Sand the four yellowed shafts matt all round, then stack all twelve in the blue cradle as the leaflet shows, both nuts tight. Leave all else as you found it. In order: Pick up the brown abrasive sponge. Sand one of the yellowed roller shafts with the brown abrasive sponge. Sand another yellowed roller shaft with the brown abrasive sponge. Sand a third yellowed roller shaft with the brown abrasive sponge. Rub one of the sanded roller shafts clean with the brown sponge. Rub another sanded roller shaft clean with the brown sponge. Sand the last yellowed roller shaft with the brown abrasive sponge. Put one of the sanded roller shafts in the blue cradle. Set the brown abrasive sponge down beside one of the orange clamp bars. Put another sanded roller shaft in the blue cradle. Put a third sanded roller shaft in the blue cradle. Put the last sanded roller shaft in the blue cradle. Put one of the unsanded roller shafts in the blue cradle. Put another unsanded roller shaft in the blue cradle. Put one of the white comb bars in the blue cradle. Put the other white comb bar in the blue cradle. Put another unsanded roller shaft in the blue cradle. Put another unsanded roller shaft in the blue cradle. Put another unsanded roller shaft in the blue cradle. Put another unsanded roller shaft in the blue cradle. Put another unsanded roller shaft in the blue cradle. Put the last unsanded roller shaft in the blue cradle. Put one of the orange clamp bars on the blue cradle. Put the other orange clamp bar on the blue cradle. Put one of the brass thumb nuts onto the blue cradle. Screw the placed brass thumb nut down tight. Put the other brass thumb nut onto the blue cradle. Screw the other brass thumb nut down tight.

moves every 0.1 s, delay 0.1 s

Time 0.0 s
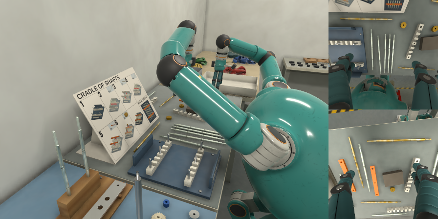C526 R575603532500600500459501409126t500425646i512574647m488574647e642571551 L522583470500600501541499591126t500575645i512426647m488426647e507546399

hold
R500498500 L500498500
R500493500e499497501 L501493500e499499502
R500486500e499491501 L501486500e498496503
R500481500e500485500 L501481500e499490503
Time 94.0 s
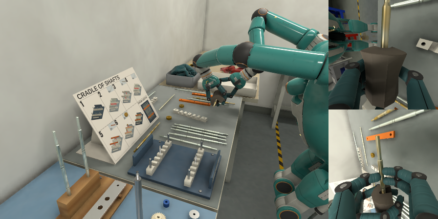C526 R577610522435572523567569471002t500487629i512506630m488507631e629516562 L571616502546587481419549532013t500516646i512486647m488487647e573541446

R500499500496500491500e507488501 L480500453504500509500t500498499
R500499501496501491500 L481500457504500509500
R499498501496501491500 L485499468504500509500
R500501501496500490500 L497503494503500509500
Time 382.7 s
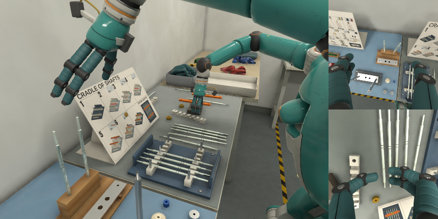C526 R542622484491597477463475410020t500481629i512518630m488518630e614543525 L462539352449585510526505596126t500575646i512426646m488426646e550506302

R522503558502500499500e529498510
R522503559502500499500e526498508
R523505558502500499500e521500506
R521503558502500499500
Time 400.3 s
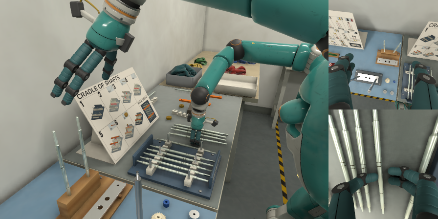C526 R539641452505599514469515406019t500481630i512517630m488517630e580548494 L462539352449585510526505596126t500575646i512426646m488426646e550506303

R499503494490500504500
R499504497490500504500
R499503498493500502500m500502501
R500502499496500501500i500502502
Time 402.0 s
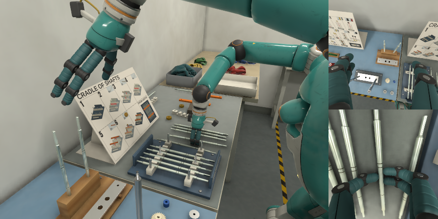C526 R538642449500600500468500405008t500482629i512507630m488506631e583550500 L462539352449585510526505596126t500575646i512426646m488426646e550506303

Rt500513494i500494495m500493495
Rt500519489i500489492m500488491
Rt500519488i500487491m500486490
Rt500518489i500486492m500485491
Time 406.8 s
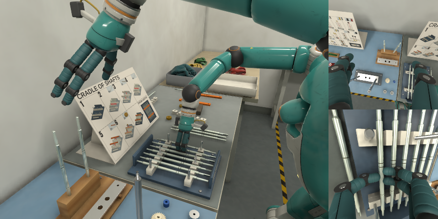C526 R521635423489595470467468411006t500485629i512508631m488507631e578555491 L462539352449585510526505596126t500575646i512426646m488426646e550506303

Rt500496500i500504500m500504500
Rt500494501i500509500m500510500
Ri500510500m500511500
Rt500500501i500509500m500510500
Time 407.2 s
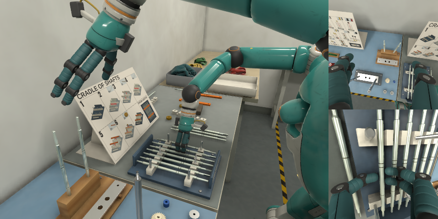C526 R521636423489595470467468411018t500479629i512514630m488514630e578555491 L462539352449585510526505596126t500575646i512426646m488426646e550506303

Rt500503500i500505500m500508500
Ri500503501
hold
Ri500501501m500502501
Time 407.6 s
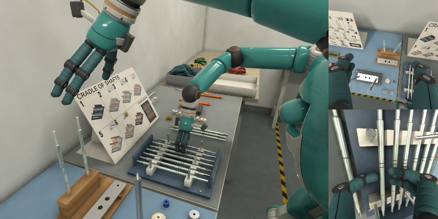C526 R521635423489595470467468411020t500482629i512518630m488520629e578555491 L462539352449585510526505596126t500575646i512426646m488426646e550506303

Rm500501502
Ri500500501m500500502
R500500500i500501501m500503502
R501496501t500502499i500499500m500499500
R501491502t500505498i500496499m500497499
R501481504t500505497i500495498
R502472507
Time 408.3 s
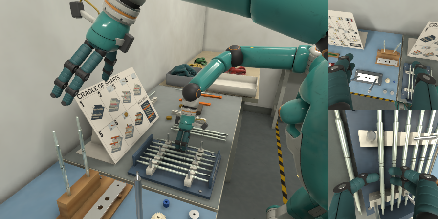C526 R521633424489595470467468411016t500485628i512517630m488519630e579553492 L462539352449585510526505596126t500575646i512426646m488426646e550506303

R502467511501498501500t500496502i500502501m500499501
R503469518502495502500t500491502i500507501m500504501
R507482534505489503500t500488502i500510501m500507501e514485520
R510496551507484504500t500491501i500508501e521489527
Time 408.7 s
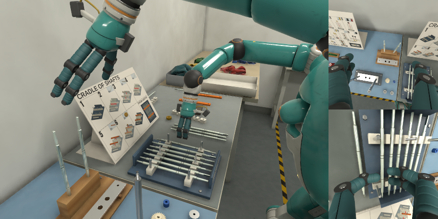C526 R523619431488595472473470409020t500482629i512518630m488519630e583545499 L462539352449585510526505596126t500575646i512426646m488426646e550506303

R512503560508482504500e524496529
R512504562509481504500m500502500e526497528
R512505562510481503500e526497525
R512504562510481503500e526497523
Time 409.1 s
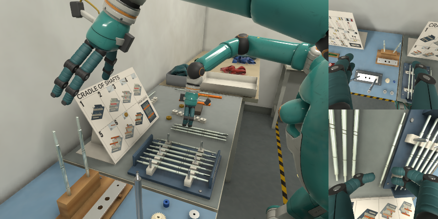C526 R527621457488597481501481402033t500475630i512524631m488524630e594543512 L462539352449585510526505596126t500575646i512426646m488426646e550506303

R512505562509481503500e527498521
R512505561509481502500e527498519
R511503562509481502500e524498516
R513506561509480501500e524500515
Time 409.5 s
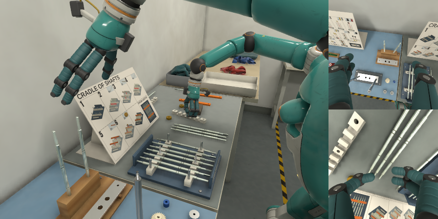C526 R531622480487599489526493404033t500474630i512524631m488524630e603543518 L462538352449585510526505596126t500575646i512426646m488426646e550505302

R512504561510480501500e521499512
R512504561510481501500e521501511
R512504562510481500500e519501509
R512504561509481500500e517501508
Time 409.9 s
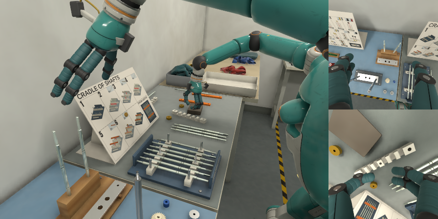C526 R537625511487599500556507417033t500474630i512524631m488524630e615543525 L462539352449585510526505596126t500575646i512426646m488426646e550506302

R511503559509481499500e514501506
R511504554509483499500e511504505
R507502541507487499500e507501502
R505502526504492499500e503501501
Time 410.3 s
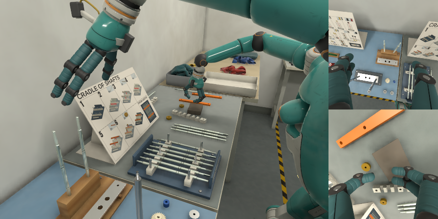C526 R541626535486599508575516436033t500474630i512524631m488524630e620544527 L462538352449585510526505596126t500575646i512426646m488426646e550506302

R502501512502496500500
hold
hold
hold
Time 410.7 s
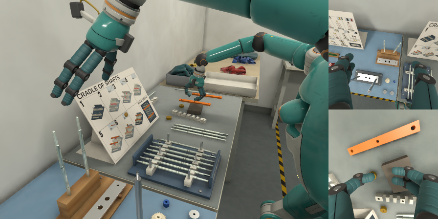C526 R542627540486599510579517441033t500474630i512524631m488524630e620544528 L462539352449585510526505596126t500575646i512426646m488426646e550506303

hold
B505496505
B513489515
B523482525
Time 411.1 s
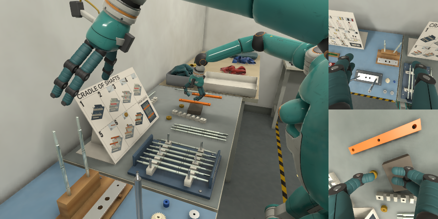C526 R538626540486598510580518442033t500474630i512524631m488524630e616544530 L462538350448585509525505597126t500575646i512426646m488426646e550506303

B531476533
B537472539
B541470543
B542469544
